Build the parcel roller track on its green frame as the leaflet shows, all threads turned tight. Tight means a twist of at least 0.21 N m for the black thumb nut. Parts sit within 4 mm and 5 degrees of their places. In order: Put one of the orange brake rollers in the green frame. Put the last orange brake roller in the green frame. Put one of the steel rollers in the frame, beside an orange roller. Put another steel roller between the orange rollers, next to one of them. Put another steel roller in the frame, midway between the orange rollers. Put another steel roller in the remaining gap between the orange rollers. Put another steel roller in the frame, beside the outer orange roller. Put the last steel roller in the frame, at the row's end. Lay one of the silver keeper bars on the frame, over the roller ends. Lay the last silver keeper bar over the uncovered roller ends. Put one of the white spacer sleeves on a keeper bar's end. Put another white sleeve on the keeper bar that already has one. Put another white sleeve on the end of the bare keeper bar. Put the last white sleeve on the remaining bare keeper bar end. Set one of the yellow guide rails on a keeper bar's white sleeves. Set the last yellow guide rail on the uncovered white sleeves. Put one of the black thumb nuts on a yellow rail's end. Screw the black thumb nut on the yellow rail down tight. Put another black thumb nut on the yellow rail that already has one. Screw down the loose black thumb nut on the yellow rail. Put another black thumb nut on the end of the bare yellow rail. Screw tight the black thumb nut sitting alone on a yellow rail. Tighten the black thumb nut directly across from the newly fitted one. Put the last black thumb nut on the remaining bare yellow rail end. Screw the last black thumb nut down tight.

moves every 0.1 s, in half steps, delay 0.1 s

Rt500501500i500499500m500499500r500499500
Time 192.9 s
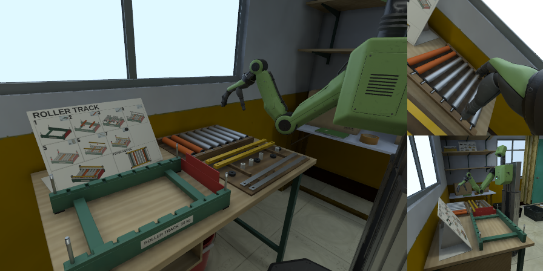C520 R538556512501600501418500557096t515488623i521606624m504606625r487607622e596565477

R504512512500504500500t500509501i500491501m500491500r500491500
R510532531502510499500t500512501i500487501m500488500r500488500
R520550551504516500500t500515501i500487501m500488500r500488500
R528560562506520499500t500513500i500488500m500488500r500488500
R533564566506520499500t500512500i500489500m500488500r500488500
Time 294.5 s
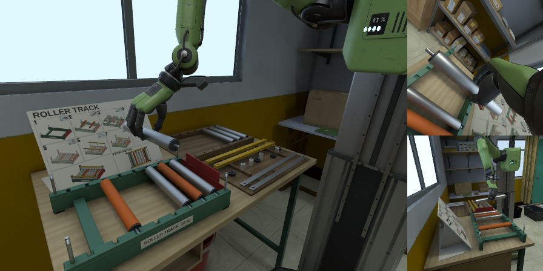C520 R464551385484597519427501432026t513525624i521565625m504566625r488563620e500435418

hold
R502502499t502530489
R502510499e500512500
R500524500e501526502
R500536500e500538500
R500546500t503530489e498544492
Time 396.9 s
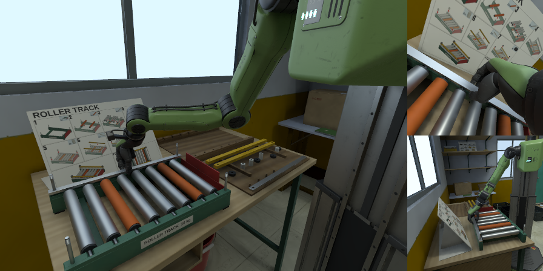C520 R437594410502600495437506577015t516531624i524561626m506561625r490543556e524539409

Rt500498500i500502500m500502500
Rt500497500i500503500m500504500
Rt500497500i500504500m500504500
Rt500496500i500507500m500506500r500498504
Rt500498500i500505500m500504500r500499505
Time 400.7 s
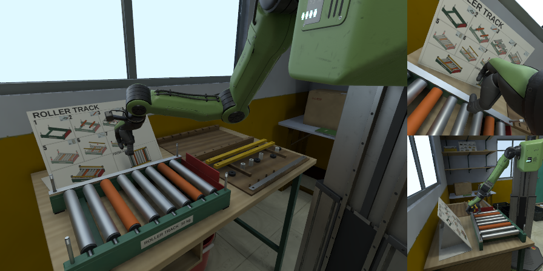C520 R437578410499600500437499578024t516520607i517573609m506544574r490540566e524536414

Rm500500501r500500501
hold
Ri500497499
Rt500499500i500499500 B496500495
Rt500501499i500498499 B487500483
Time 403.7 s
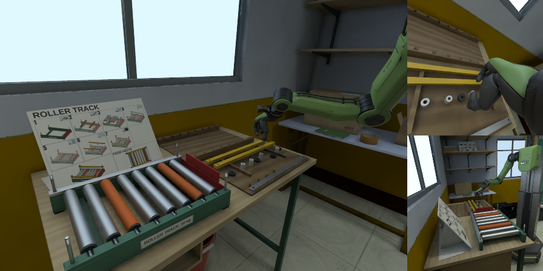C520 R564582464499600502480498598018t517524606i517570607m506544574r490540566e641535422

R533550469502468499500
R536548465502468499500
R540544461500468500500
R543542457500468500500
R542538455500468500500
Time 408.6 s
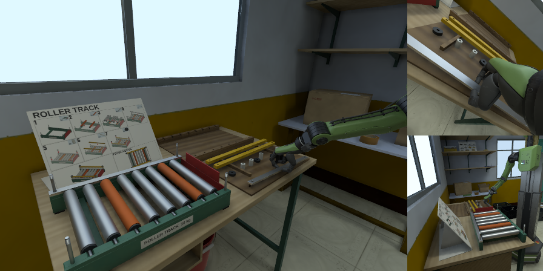C520 R584608446499600501433499574007t518531607i518561608m506544563r490542557e668531411

R487498514500508500500
R487500514500508500500
R489498513499510498500
R489496513499510498500
R489498513500508500500
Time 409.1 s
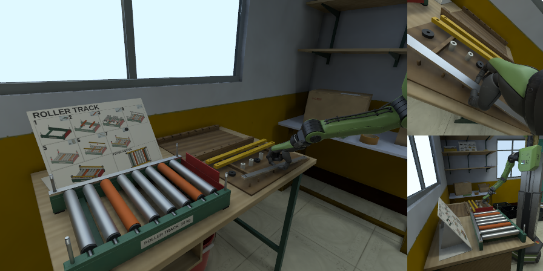C520 R581607449500600501439499579007t518531607i519561608m506545563r490543556e665533412

R487498514500508500500
R490502510500506500500
R494508506499504498500
R497510504
hold
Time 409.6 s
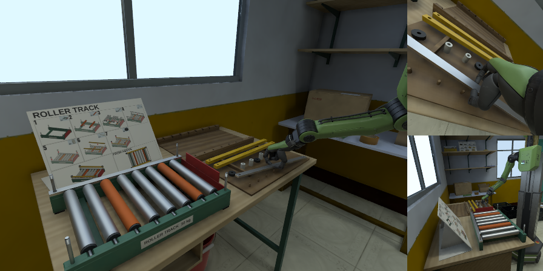C520 R579608452501600500444501583007t518531607i519561608m506545563r490543556e661535412

hold
hold
R499500498t499504498i500494497
R499500498t500501499i500498499
Rt500499500i500501500
Rt501497500i501502500
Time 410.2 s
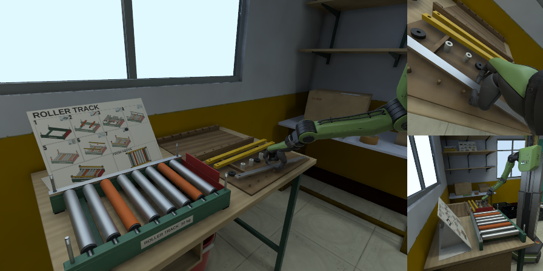C520 R579609452501600500444501583008t518531607i518561608m506545563r490543556e660536412

Rt500496500i500503500
Rt500495501i500504500
Rt499496500i499507500m500499505r500499504
Ri499505499m500499506r500498506
Rt499499499i499503499m500500506r500498507
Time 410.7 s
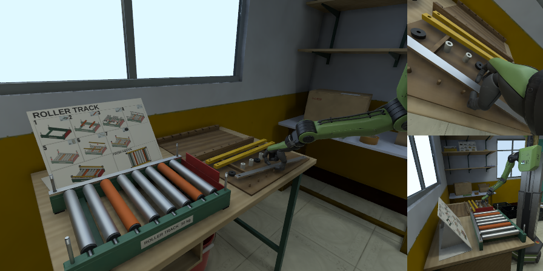C520 R579609452501600500444501583016t518525607i518567608m506544564r490542557e660536412

Rm500500506r500499505
Rm500500505r500500503
Rm500500504r500500502
hold
hold
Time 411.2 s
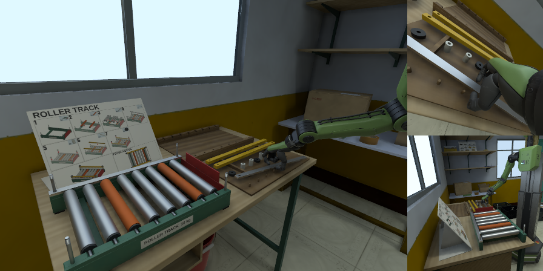C520 R579609452501600500444501583018t517524606i517570608m506544574r490540565e660536412

R500482500501502502500
R500464500
R502454499504500503500
R502456499504498503500
R499472498
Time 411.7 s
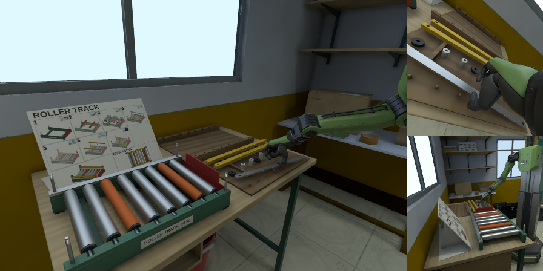C520 R579601452499600502444498583018t517524606i517570608m506544574r490540566e663533414

hold
hold
R500500500
R500500500500500500500
Rt500498504i499504506m500500504
Rt501489513i500515515m499505523
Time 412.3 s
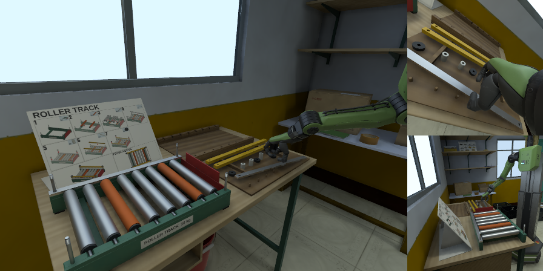C520 R579599452498600502444497583019t517524607i517570608m506544574r490540566e664531416

Rt502476517i503527516m498528544
Rt501469511i506528508m498551542
Rt499476503i506517501m501554524
Rt497488499m503532506
Rt497496499i502502500m502515500
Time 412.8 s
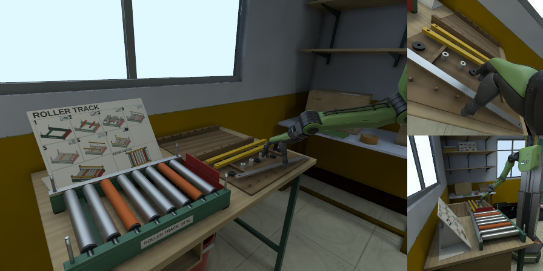C520 R579599452498600502444497583096t518490624i523604624m505597626r490540566e664531416

hold
B501500500
B509500500
B520500500
B526500494
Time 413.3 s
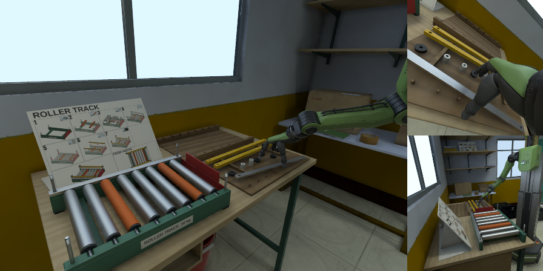C520 R575599451498600502443497582096t515488623i524606624m506606625r490540566e662531417

B521499489
R500500500
hold
hold
hold
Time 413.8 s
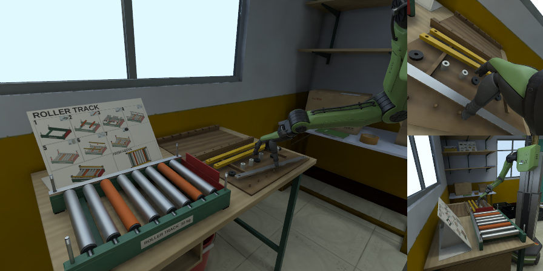C520 R571599455498600502444497583096t515488623i524606624m506606625r490540566e655531419

hold
hold
hold
hold
hold
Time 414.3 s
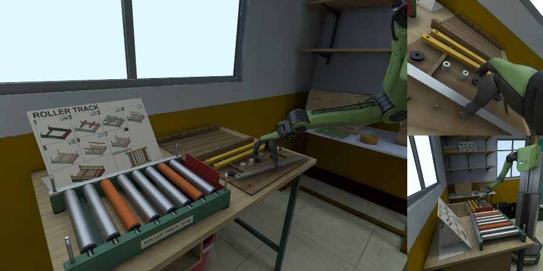C520 R570599455498600502444497583096t515488623i524606624m506606625r490540566e655531419

hold
R521498500498502501500t500506501i500493501m500493500 B500500500
R546492498497502504500t500512501i500488501m500488500
R556490495497502504500t500513501i500487500m500488500
R548492493495502503500t500513500i500489500m500488500
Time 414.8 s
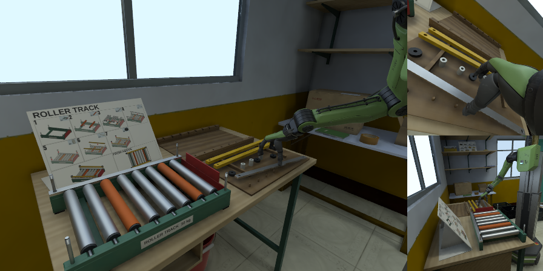C520 R576598454497600501445497583084t515497624i524595626m506597625r490540566e660526422

R526496493t500513500i500488500m500488500
Rt500513500i500488500m500488500
Rt500512500i500489500m500488500
Rt500510500i500488500m500488500
Rt500509500i500495500m500494500
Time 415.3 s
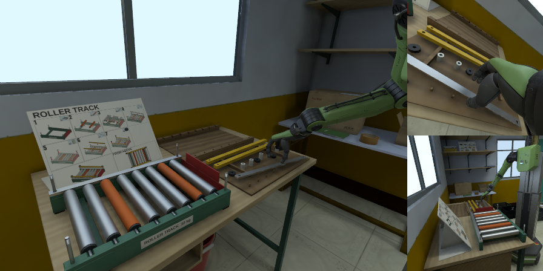C520 R581597453496600499446498584046t515516624i524577625m506577625r490540566e665520425

Rt500502500i500495500m500495500
Rt500503500m500497500
Rt500501500m500499500
Rt500502500m500499500
R502510499t500504499i500498499m500498499
R502522499t500501500i500500499m500499500
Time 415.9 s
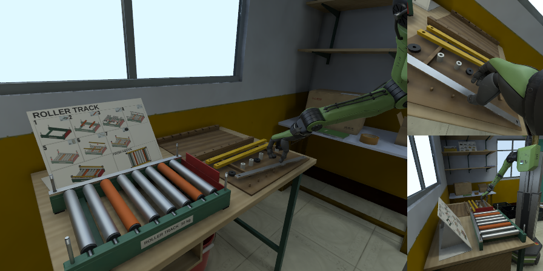C520 R581597453496600499446498584033t515522624i524570626m506571625r490540566e665520425

R500530500499498498500i500501500
R499532498
R499526498
R500520500500500500500
R500512500
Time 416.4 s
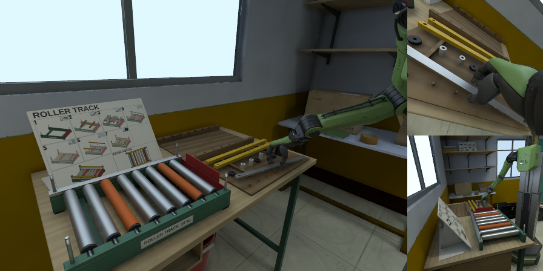C520 R581604453497600498445500583032t515523624i524570625m506570625r490540566e663525420

R500504500500500500500
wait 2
Rt500505500i500495500m500495500
hold
Rt500505500i500495500m500495500
Rt500505500i500495500m500495500
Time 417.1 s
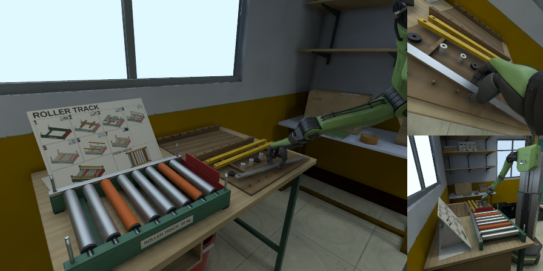C520 R581606453497600498445500583024t515527624i524567625m506566625r490540566e663526419

Ri500495500m500495500
Rt500504500i500495500m500495500
Rt500504499i500498499m500498499
Rt501513496i499495498m500495497r500500498
Rt502521493i498492497m499492496r500500497
Rt502521492i498491497m499491496r500500497
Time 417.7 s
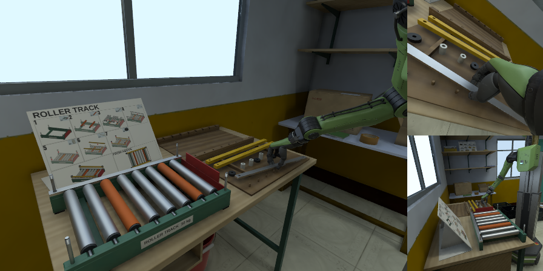C520 R581606453497600498445500583016t515531625i524562625m506562625r490540565e663526419

Rt502521493i498489497m499489496r500500497
Rr500500497
Rr500500497
Rr500501497
hold
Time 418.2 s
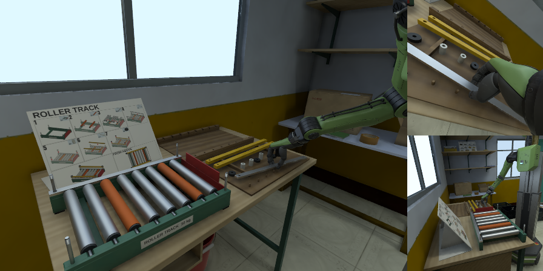C520 R581606453497600498445500583015t515532624i523562626m506562625r490540560e663526419

R500488500r500501498
R500470500501502502500
R496458509503508501500r500501498
R489458526504518498500
R483464536505528497500
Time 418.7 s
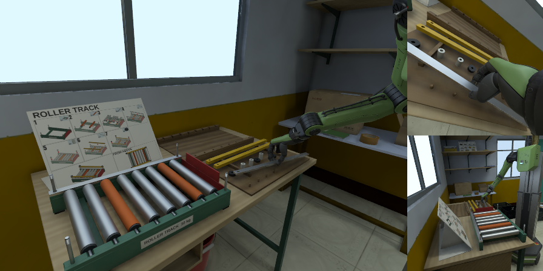C520 R581600454496600499447499585015t515532624i523562626m506561625r490542557e664523423

R481472542505532497500
R480476543504534498500
R483474541504534498500
R486472537504534498500
R485470535504534498500
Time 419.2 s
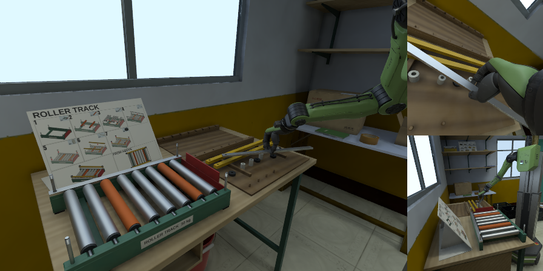C520 R576593465499600503474497596015t515532624i523562626m506561625r490542556e655526426

R485468531502536499500
R487468527502534499500
R488466524502534499500t501521492r500501500
R489464522502534499500
R490462519500534500500
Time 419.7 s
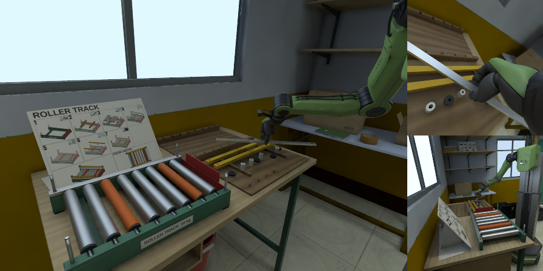C520 R572585473501600505506495600015t515532624i523562626m506561625r490543556e643530428

R492462515500534500500
R492464511500530500500
R493470508500524500500
R497478504500516500500
R500490500500508500500
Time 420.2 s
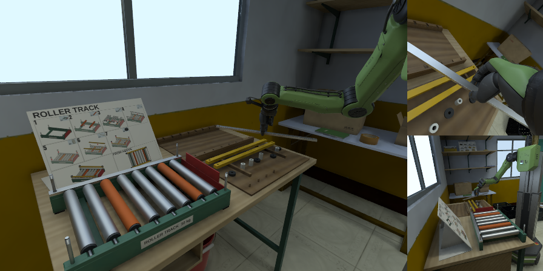C520 R570576477502600504535495594015t515532624i523562626m506561626r490543556e632531431

R500496500
hold
hold
B500500502
B499500508
B499500517
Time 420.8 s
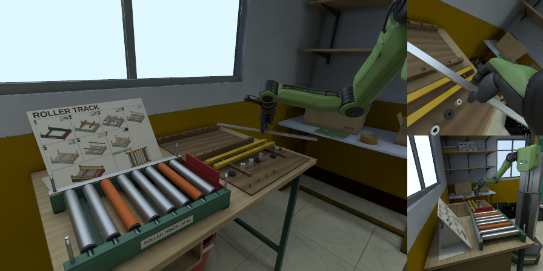C520 R570575477503600504538495592015t515532624i523562626m506561626r490543556e631531431

B498500527
Rt501520493i499489496m500490495 B497500536
B497500544
R499498498 B496500551
B495500558
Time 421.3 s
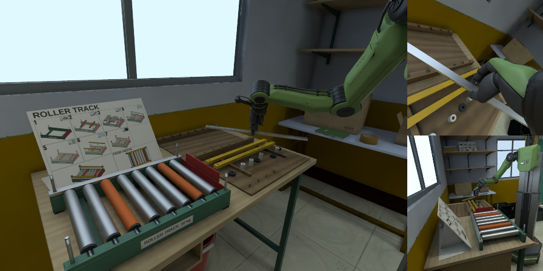C520 R555575470502600505528495596015t515532624i524561625m506561625r490543556e621531431

B495500564
R498498496 B495500569
R498498496500498500500 B494500574
B494500578
B494500581
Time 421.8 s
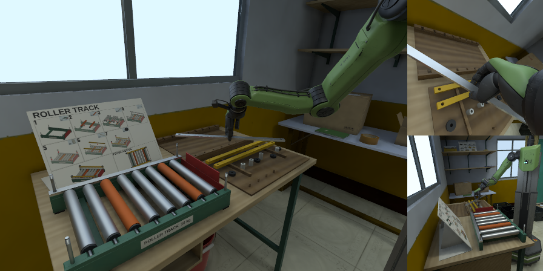C520 R526575449501600505503495600015t515532624i524561625m506561625r490543556e599531427

B493499582
B493500582
B494500582
B494500580
B494500577
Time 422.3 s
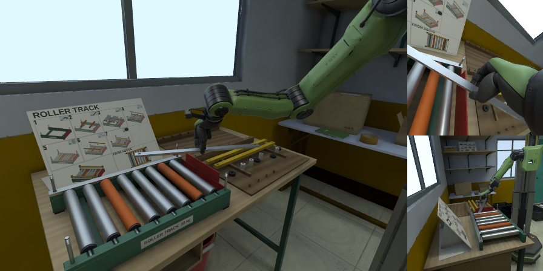C520 R498575414499600505472495596015t515532624i524561625m506561625r490543556e575531415

B494500573
B494500569
B495500564
B495500557
B496500549
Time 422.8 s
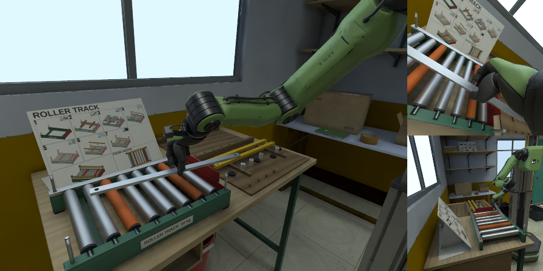C520 R484575377498600504447495585015t515532624i524561625m506561625r490543556e557531399

B497500542
B497500534
R500500500 B497500524
R501500502 B499500515
R502498504500502500500
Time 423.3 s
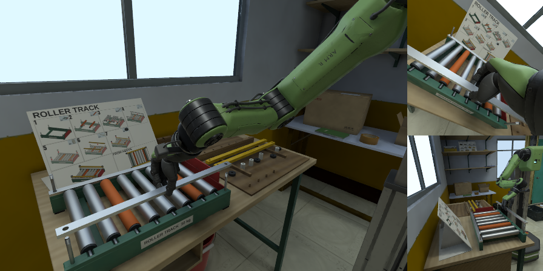C520 R480575355497600504435495576015t515532624i524561625m506561625r490543556e550531388

hold
hold
hold
hold
hold
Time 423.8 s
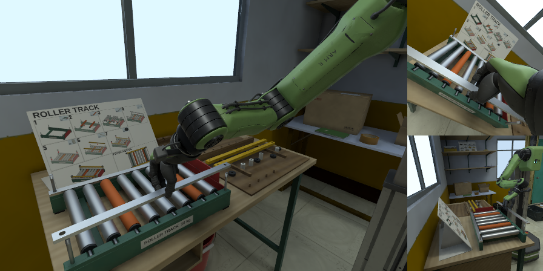C520 R480575354497600504435495576015t515532624i524561625m506561625r490543556e549531387

hold
R502508504
R505518509498500501500
R504514507t503520493
hold
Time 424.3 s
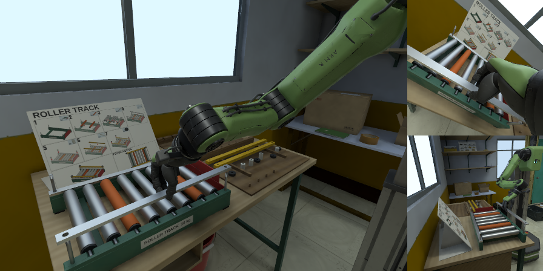C520 R481577356497600504435495576015t515532624i524561625m506561625r490543556e550531388

hold
hold
hold
R500504500
R500510500497502499500
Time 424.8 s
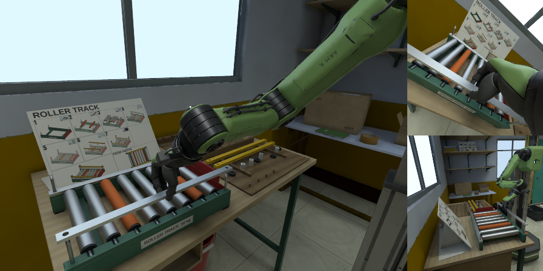C520 R481577356497600504435495576015t515532624i524561625m506561625r490543556e550531389

R502512499
R502510499
R500506500
hold
hold
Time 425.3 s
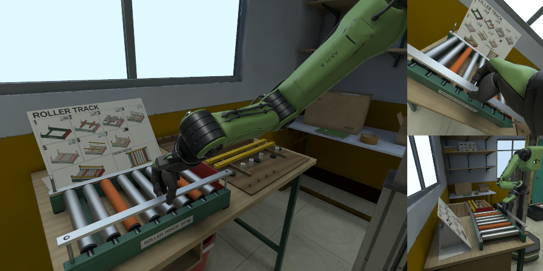C520 R481580356498600503436496577015t515532624i524561625m506561625r490543556e551532388

hold
R502510499499500498500
R502522499
R500528500496500497500
R500528500
R500530500496500497500
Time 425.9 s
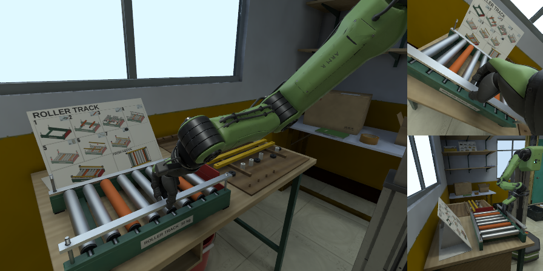C520 R481584356499600501436498577015t515532624i524561625m506561625r490543556e552533387

R500530500496500497500
R499524498
R502518499497500499500
R502510499
hold
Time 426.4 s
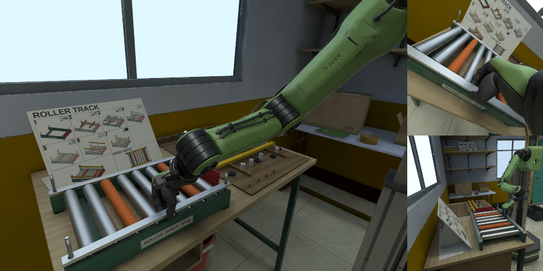C520 R481592356501600499436502577015t515532624i524561625m506561625r490543556e553535385

hold
Rt501516495i499492497m500492497
Rt500505499i500497499m500497499
Rt500499500i500501500m500501500
Rt500498500i500502500m500502500
